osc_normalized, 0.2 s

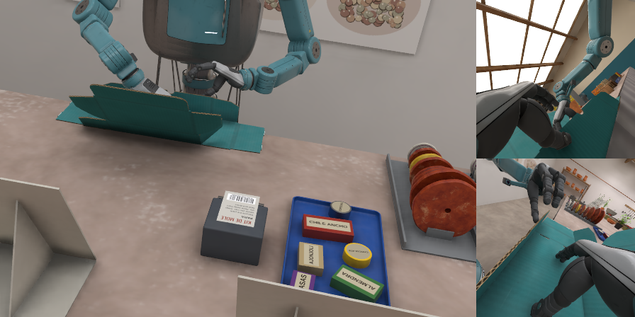R 492 -18 17, -22 8 -97, 17 98 5, 96, tips 17 -9 122, 21 105 124, 4 107 125. L 407 60 97, 47 -71 -53, -29 44 -85, 58, tips 12 -11 124, 21 -84 125, 4 -84 125. Base. Camera 1910 324 747, -87 -6 -50, -14 98 12

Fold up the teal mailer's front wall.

[0.000, 0.000, 0.000, 0.000, 0.000, 0.000, -0.77, 0.000, 0.000, 0.000, 0.000, 0.000, 0.000, 0.000, 0.000, 0.000, -0.188, 0.115, -0.076, 0.000, 0.003, 0.104, -0.31, 0.003, 0.008, 0.001, 0.000, 0.000, 0.000, 0.000, 0.000, 0.000, 0.000, 0.000, 0.000]
